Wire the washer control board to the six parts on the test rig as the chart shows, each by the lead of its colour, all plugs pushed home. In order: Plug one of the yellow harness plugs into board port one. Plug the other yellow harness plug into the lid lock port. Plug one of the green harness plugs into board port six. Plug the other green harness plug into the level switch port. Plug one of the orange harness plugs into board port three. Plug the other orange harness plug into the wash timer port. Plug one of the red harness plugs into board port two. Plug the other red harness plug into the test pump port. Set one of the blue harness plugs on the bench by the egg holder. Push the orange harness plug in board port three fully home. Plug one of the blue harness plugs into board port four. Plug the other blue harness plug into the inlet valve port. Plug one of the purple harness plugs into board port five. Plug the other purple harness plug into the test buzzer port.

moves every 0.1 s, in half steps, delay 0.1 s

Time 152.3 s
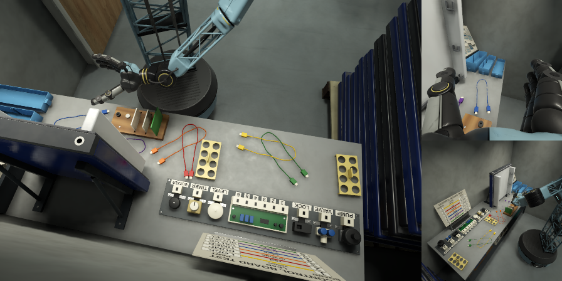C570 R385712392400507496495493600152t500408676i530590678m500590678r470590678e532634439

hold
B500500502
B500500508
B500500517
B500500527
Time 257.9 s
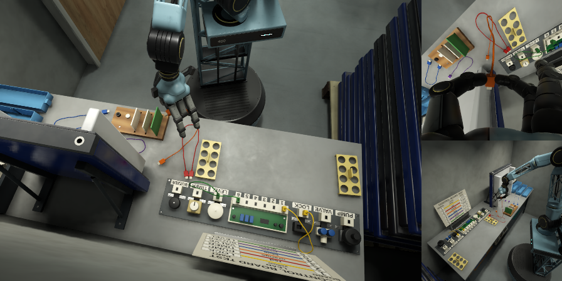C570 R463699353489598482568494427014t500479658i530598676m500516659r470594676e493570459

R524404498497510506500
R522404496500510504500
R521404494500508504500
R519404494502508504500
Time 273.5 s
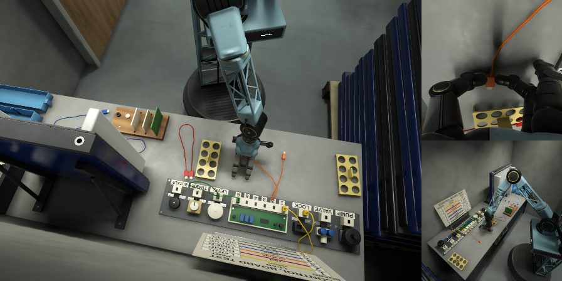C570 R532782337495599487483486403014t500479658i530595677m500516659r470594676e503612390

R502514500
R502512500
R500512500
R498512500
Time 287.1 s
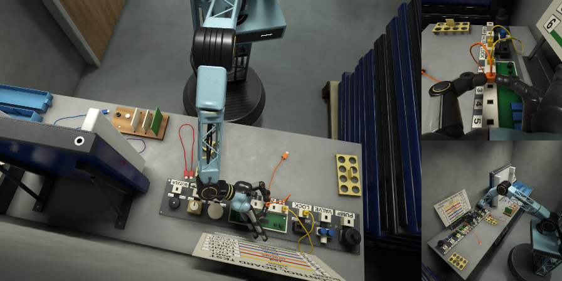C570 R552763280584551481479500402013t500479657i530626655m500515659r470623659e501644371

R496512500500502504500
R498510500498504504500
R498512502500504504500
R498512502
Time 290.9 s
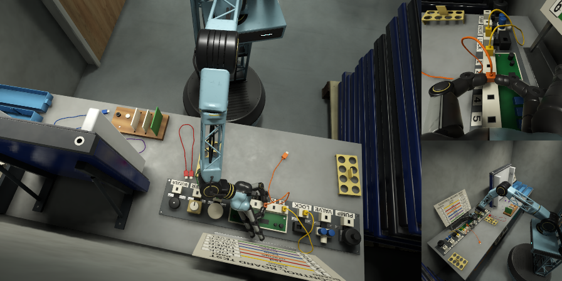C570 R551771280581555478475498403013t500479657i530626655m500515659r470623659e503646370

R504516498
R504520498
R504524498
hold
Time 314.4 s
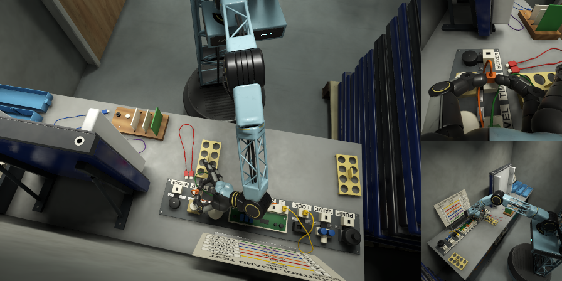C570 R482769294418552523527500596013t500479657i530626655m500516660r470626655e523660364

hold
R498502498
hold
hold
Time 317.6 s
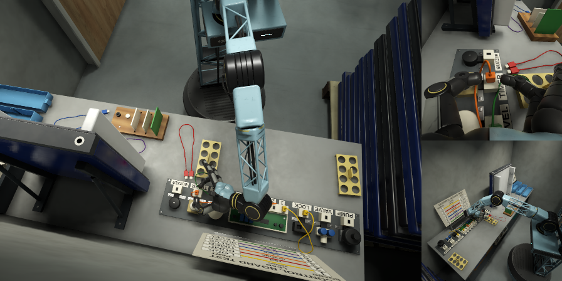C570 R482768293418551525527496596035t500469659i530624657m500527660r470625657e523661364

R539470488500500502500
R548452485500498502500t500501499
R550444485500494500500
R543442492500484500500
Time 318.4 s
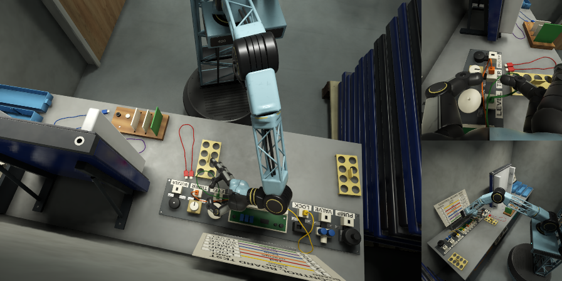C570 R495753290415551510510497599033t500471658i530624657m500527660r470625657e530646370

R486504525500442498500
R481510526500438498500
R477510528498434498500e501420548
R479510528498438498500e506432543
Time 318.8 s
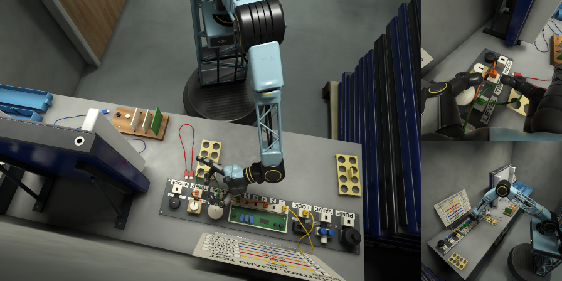C570 R492753294417551475470497595033t500471658i530624657m500527660r470625657e530628378

R481510526500448496500e497448534
R482510522500454496500
R482508518500456498500
R484508519500456498500
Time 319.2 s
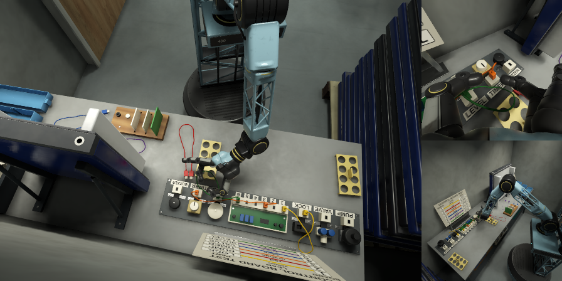C570 R489755298433551446436498577033t500471658i530624657m500527660r470625657e529617386

R483506514500458498500
R483508514500458498500
R483508510498458498500
R483508510498458498500
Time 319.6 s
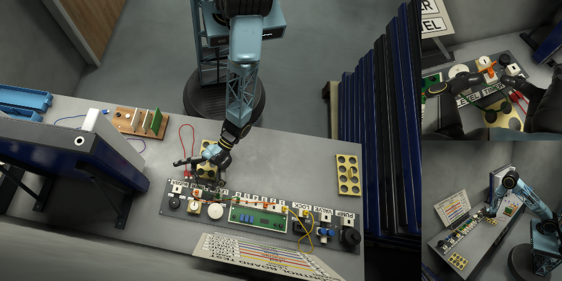C570 R486757302452552430417498555033t500471658i530624657m500527660r470625657e520613388

R481512504498458498500
R482518496498458498500
R483524488498464496500
R486526483498474496500
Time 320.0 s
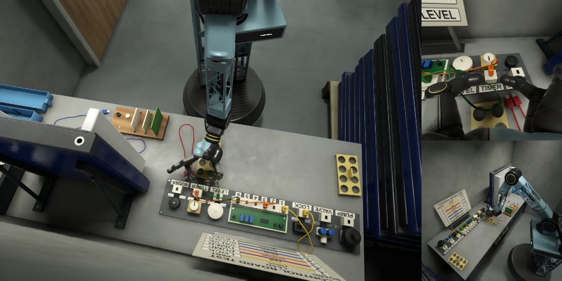C570 R484760303474552419405498530033t500471658i530624657m500527660r470625657e504613388

R490522479498486498500
R494518479498494498500
R497510486
R497504494
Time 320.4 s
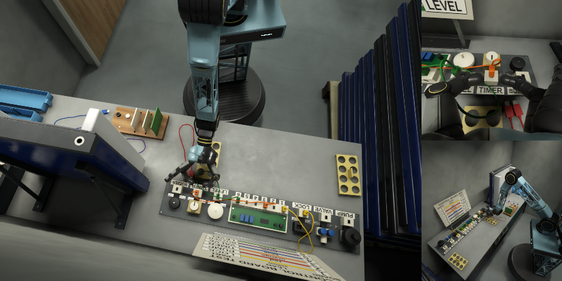C570 R482765300484553416402499518033t500471658i530624657m500527660r470625657e495617386

hold
hold
hold
R497506488506500499500
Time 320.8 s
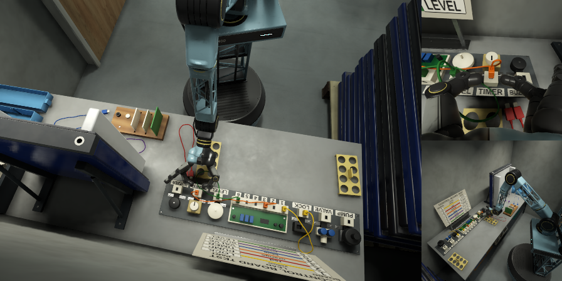C570 R481766299485552416402500518033t500471658i530624657m500527660r470625657e494618386

R496512476512500499500
R493514467516500498500
R495512469514500497500
R496506480510500499500
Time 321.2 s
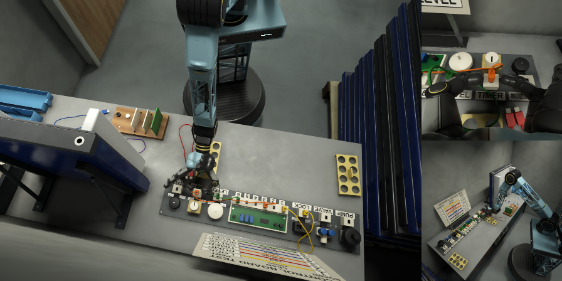C570 R481768294486559421402500518033t500471658i530624657m500527660r470625657e494618386

hold
hold
hold
hold
hold
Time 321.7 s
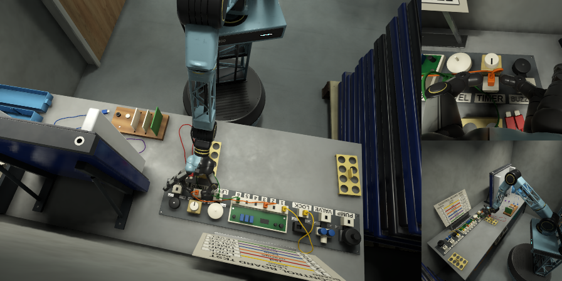C570 R480769292486561422402500518033t500471658i530624657m500527660r470625657e494618386

Rt500503500m500497500
Rt500505500m500495500
hold
Rt500504499m500495500
Rt500503499m500495500
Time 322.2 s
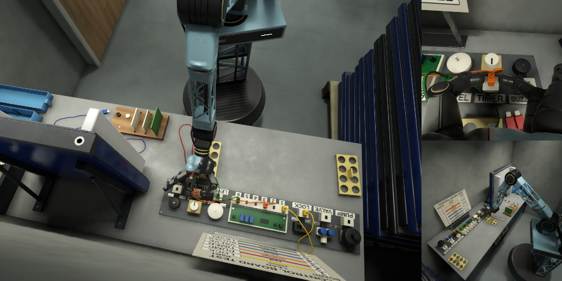C570 R480769292486561422402500518025t500475658i530624657m500522660r470625657e495618386

Rt500503500m500495500
Rt500503500m500495500
Rt500504500m500495500
Rt500504500m500495500
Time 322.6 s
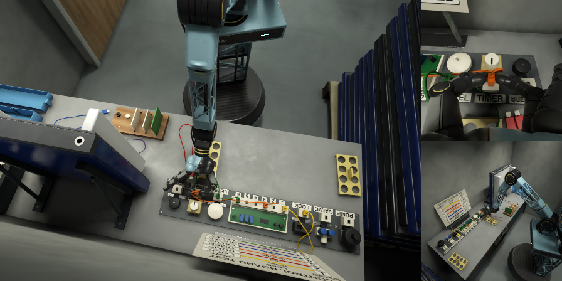C570 R480769292486561422402500518016t500478658i530624657m500517660r470625657e495618386

Rt500504500m500499500
Rt500500499
Rt500506496i500497503m500489494r500498502
Rt500512492i500494505m500478486r500495505
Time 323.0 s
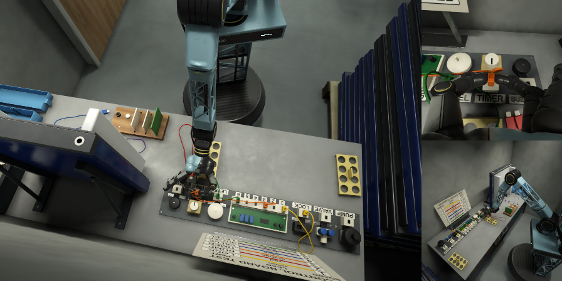C570 R480769292486561422402500518012t500480658i530624657m500515660r470625657e495618386

Rt500517489i500493506m500472480r500492507
Ri500492506m500473482r500492507
Rt500517490i500492506m500472481r500492506
Rt500517491i500492506r500491506
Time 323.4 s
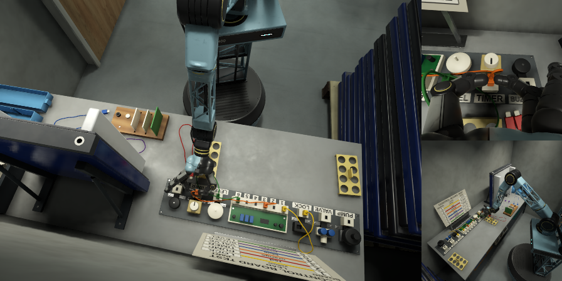C570 R480769292486561422402499518008t500482656i530616664m500513659r470618663e494619386

Ri500492505
Ri500492505r500492506
Ri500492505
Ri500492505
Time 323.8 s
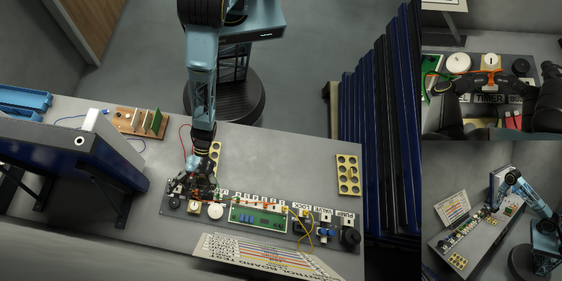C570 R480769293485561422402499518007t500482657i530607670m500513659r470616664e495618386

Ri500492504
hold
hold
Ri500517489r500510491
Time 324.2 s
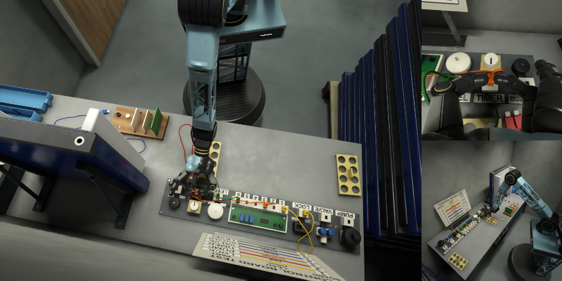C570 R480769293485562423402499518007t500482657i530597675m500513659r470616665e495618386

Ri500517490r500514487
Ri500517489r500515486
Ri500514490r500503497
Ri500512491r500496504
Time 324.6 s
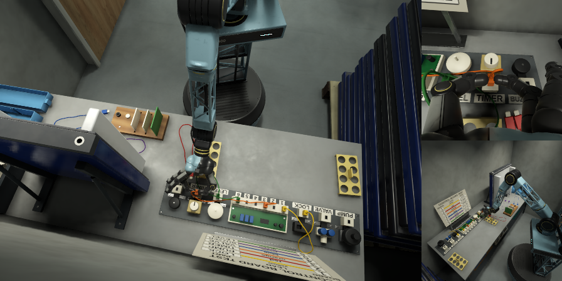C570 R480769292485561422402499518007t500482657i530615664m500513659r470629652e495618386

Ri500509493r500495505
Rr500496504
hold
hold
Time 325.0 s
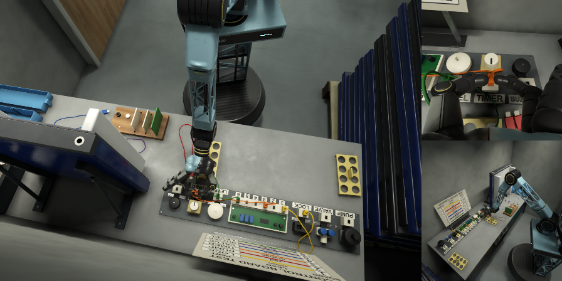C570 R480769292486561422402499518007t500482657i530625656m500513659r470624658e495618386

R502500502488500501500
R504500504478500504500
R504502504480500502500
hold
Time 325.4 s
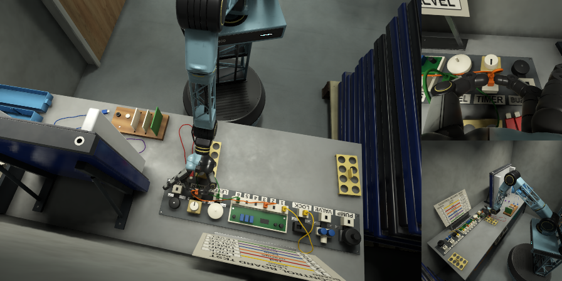C570 R480768293485554417402499518007t500482657i530625657m500513659r470623659e494620384

R502502500
hold
R502502500500500500500
R502504500
R502508498
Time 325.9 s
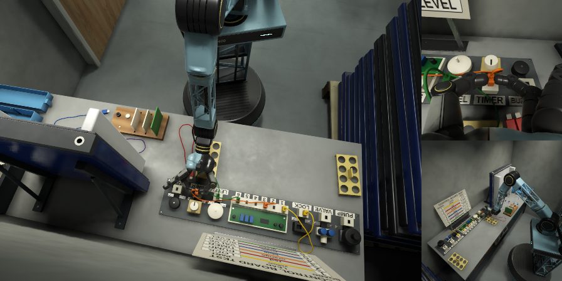C570 R480768293485552416402499518007t500482657i530625657m500513659r470623659e493622383

R502514498
R502518498
R502518498
R502520498
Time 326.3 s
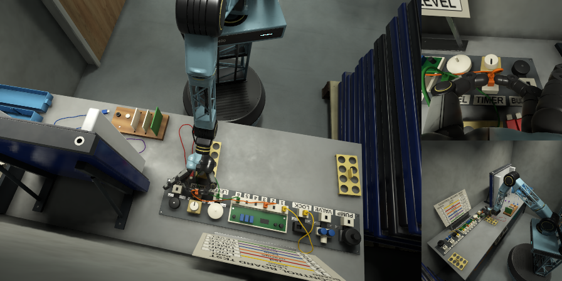C570 R480769293484552416402499518007t500482657i530625657m500513659r470623659e493623383

R502524498
R502522496
hold
hold
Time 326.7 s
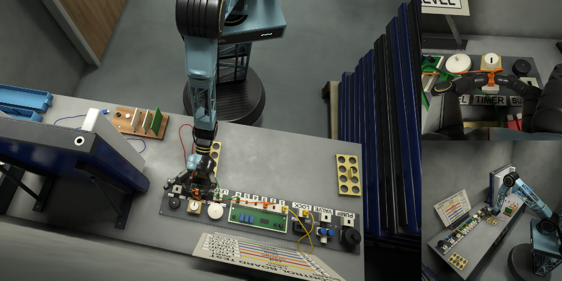C570 R480771293484552416402499518007t500482656i530625657m500513659r470623659e493624382

R500508498
R498500498
hold
hold
hold
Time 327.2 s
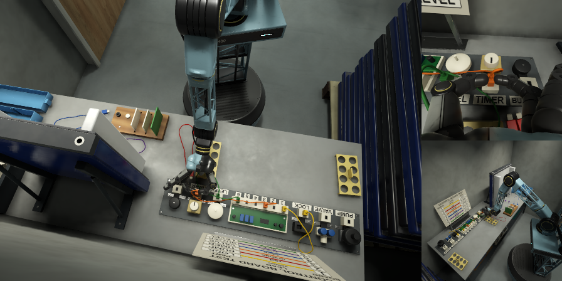C570 R480770293485553416402499518007t500482657i530625657m500513659r470623659e493624383

Rt500509496i500501499m500484492r500501499
Rt500500499i500501500m500499500r500499500
Rt500499500m500500501r500499500
R498500496m500501500r500501499
Rt500499500
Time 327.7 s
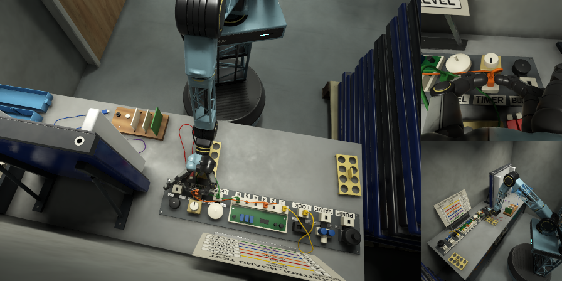C570 R480770293485552416402500518010t500481657i530625657m500514660r470621661e493624382

hold
Rt500495500m500504500
Rt500490502m500511500r500503497
Rt500487501m500514499r500504496
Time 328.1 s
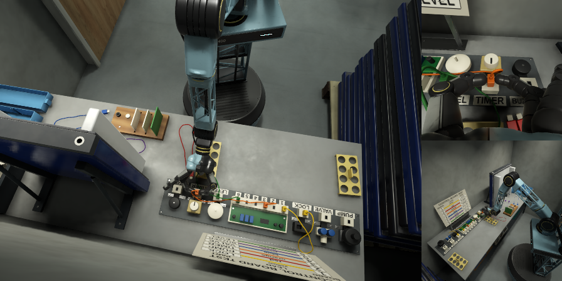C570 R480770292484552416402500518016t500478657i530625656m500517660r470621660e493624382

R500500500t500493501m500509500
Rt500498500i500499501r500504496
Rr500505495
hold
Rr500505494
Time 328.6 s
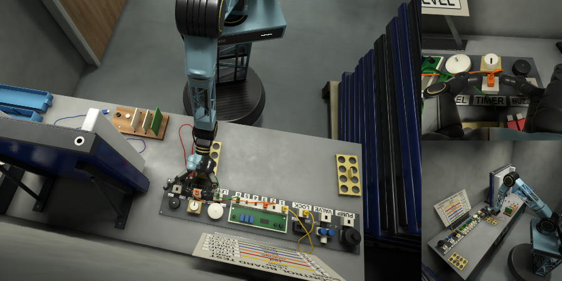C570 R480770292484552416402500518034t500470658i530624657m500528660r470622659e493624382

Rr500505494
Rr500506494
Rr500506493
Rr500504495
Rr500502498
Rr500501499
R501496506
R503492514r500498502
R503482526r500504496
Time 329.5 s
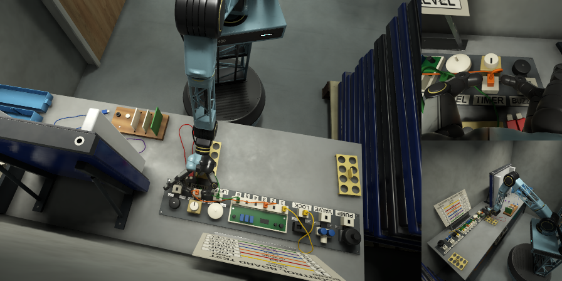C570 R480770293485552416402500518034t500470658i530624657m500528660r470622660e493624383

R506474537r500504496
R507458547e515454530
R509448553r500504496e514442540
R503442553504504496500
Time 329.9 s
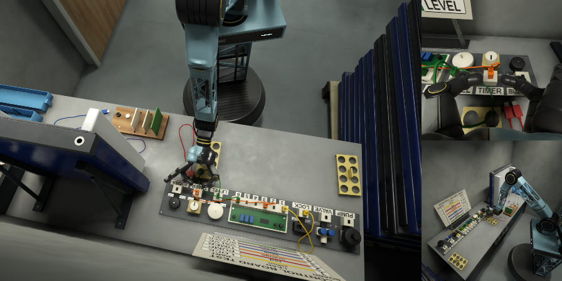C570 R481764301485552416402500518034t500470658i530624657m500528660r470621660e494618386

R495448546511510493500
R485458535517518490500
R477470528523526486500
R466486521530534479500
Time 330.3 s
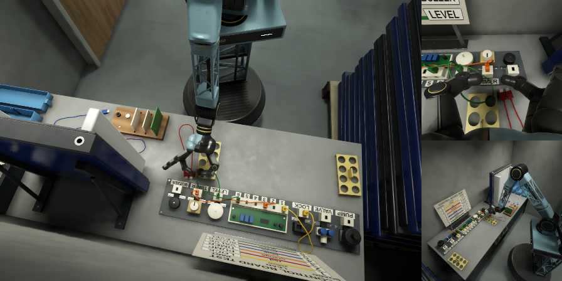C570 R480754310481559422404503526034t500470658i530624657m500528660r470622660e496605397

R462502514535540475500
R463512510535544473500
R469514509535544473500
R473512509531542475500
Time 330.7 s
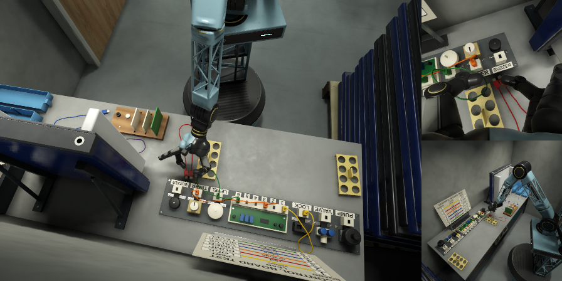C570 R473755314474578443416511553034t500470658i530624657m500528660r470622660e502598402

R479512506526538476500
R483514504524536478500e598530467
R483514504526540476500e594542461
R481516506529546475500
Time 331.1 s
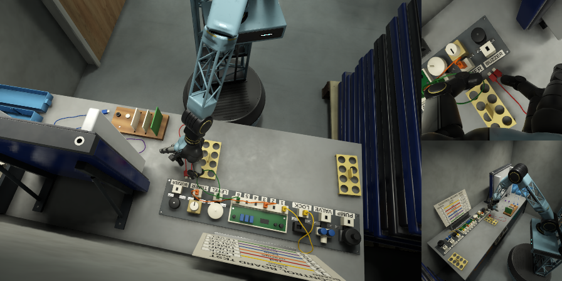C570 R468758316477590464435513575034t500470658i530624657m500528660r470622660e517601399

R486518503531550473500
R490520501531550475500
R494524499528546477500
R496530500526540478500
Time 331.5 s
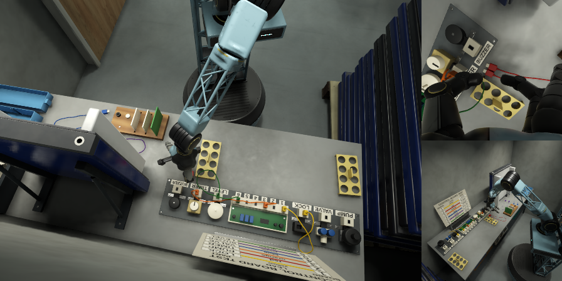C570 R466762317487599489466506594034t500470658i530624657m500528660r470622660e529612389

R496538498522532482500
R498544498517524486500
R500544500509514491500
R500540500505508494500
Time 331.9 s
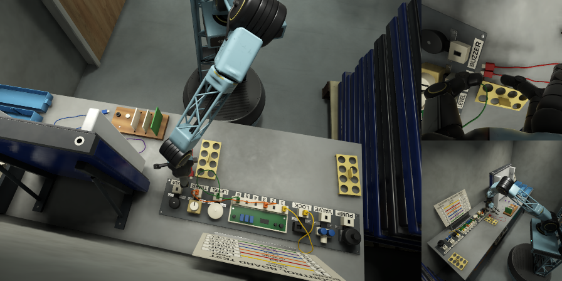C570 R466769317498600505486495599034t500470658i530624657m500528660r470622660e528625380

R502530500
R502520500
R500510502
hold
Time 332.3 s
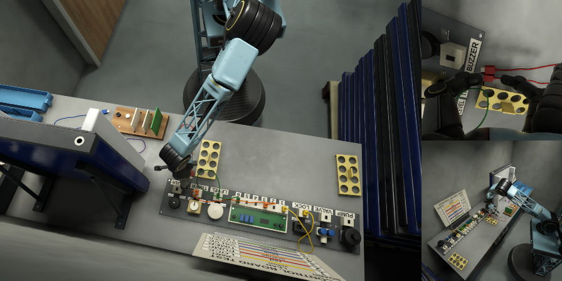C570 R466775317499600506488494599034t500470658i530624657m500528660r470622660e526630377

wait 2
R500500500
R500506498
R500510498500502500500
R500512498
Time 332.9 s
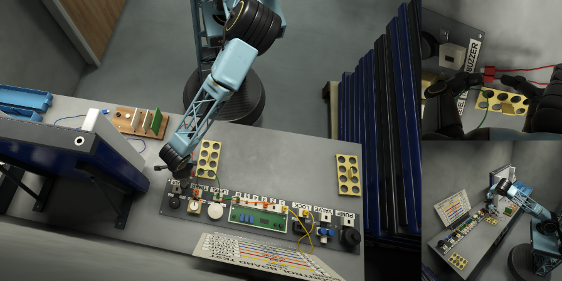C570 R466775317499600506488494599034t500470658i530624657m500528660r470622660e526630377

R500512498
R500512498500502500500
R498512498
R498510498
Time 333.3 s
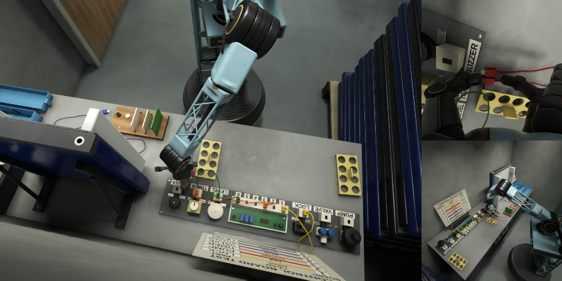C570 R466778317500600506489494599034t500470658i530624657m500528660r470622660e525632376

R500512498
R500512498500502500500
R500512498
R498512500
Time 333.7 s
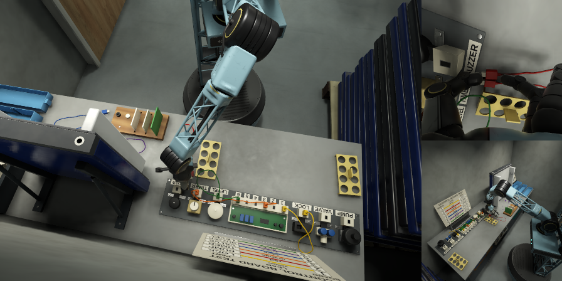C570 R466780317500600506490494599034t500470658i530624657m500528660r470622660e525634375

R500512500
R500512500
R500498500
Rt500500501
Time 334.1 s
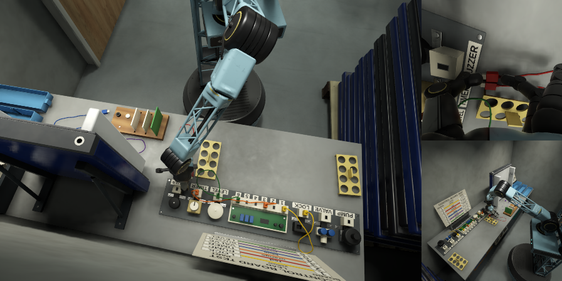C570 R466782316499600506490494599033t500471657i530624657m500528660r470622660e525635374

hold
hold
hold
hold
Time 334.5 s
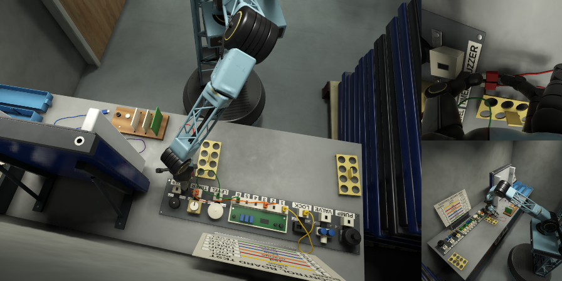C570 R466782316500600506490494599034t500471658i530624657m500528660r470622660e525635374

R500500502498500500500t500502500m500499500r500503497
R500500504t500501500
Rt500502499i500498502m500496499r500502498
R500500502t500504499i500493506m500494498r500498501
Rt500505498i500493506m500493497r500494505
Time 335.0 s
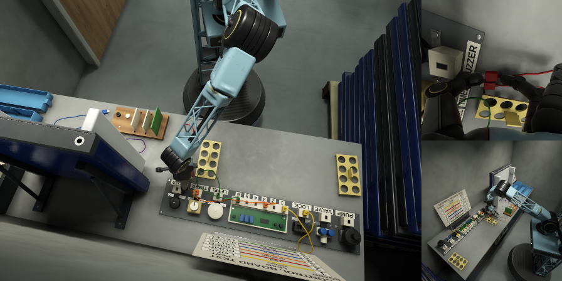C570 R466782317500600505490495599031t500471658i530624657m500526660r470621661e525634374

Ri500492506m500494498r500493505
Rt500504499i500492506m500496499r500495504
Rt500498502i500508493m500504503r500507494
Rr500510492
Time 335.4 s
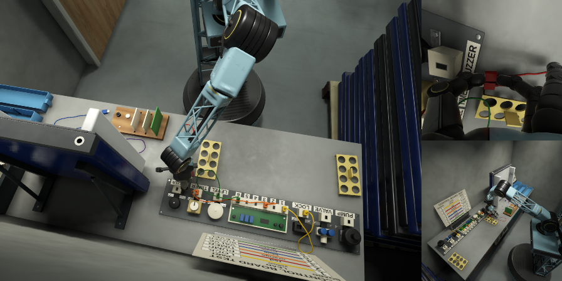C570 R466782317500600505490495599020t500476656i530615665m500519657r470612667e525634374

R500502500r500511490
R500506500t500497501r500507494
R500500500i500501499
hold
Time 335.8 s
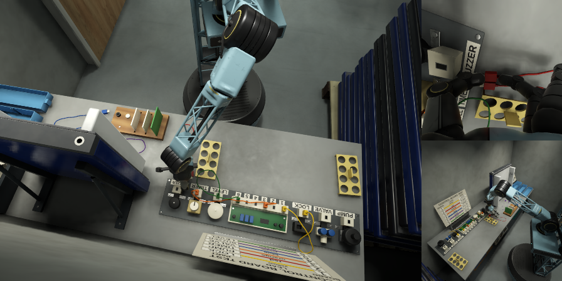C570 R466782317500600505490495599026t500474658i530624657m500523660r470623658e525634374

hold
hold
hold
hold
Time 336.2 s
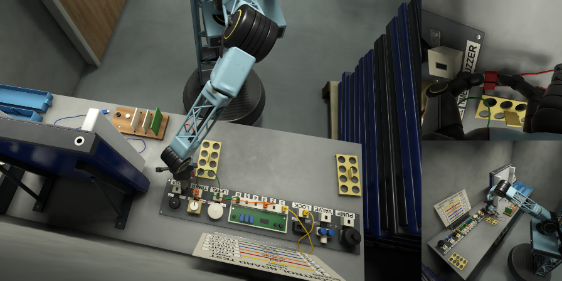C570 R466782317500600505490495599028t500473658i530625657m500524660r470625657e525634374

Rt500500501
Rt500505500m500496500
Rt500506500m500495500
R500502500m500495500
